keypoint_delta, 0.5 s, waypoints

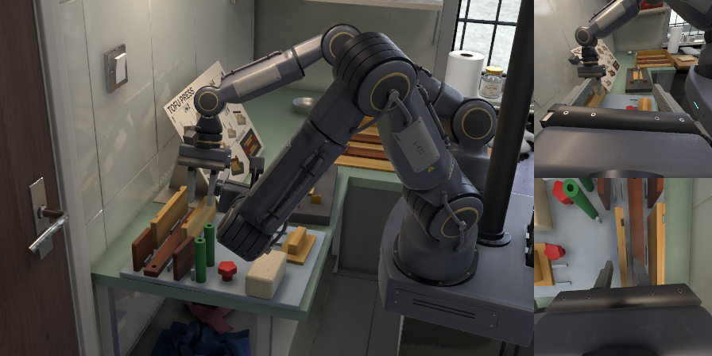R -132 698 1283, -9 94 -32, -97 0 26, 36. L -3 545 1067, 8 11 99, 98 19 -10, 110. Base. Camera 1598, 1 45 89, 100 -3 0

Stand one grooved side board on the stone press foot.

R497533490474501506525501493 L500500501 B500500500
